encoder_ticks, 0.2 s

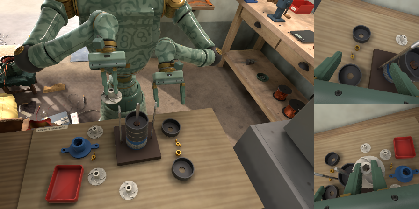R joints 80 24 -60 119 92 -140 -55, 527 -87 320, 71 1 -70, 0 -100 -1, 18. L joints 61 34 -61 126 66 -122 -70, 516 133 215, 72 0 -70, 0 -100 0, 94. Torso joints 329. Base. Camera 998 -91 782, -63 22 -74, 23 97 10
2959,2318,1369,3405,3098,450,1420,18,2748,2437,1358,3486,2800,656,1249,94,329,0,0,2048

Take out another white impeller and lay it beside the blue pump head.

2900,2422,1413,3495,3093,474,1380,0,2774,2329,1325,3462,2849,531,1358,94,328,0,0,2048
